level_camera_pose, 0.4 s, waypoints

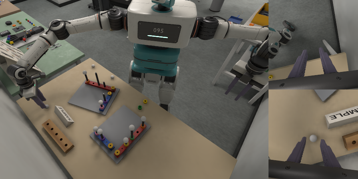R -548 751 512, 0 100 0, 36 0 -93, 45. L 477 576 442, 0 100 0, 66 0 -75, 37. Base. Camera 804, 0 77 63, 100 0 0
R363688378500600500536500407045 L619644360500600500566500425037 B500500500

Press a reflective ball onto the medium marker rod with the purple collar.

R363689378500600500536500407045
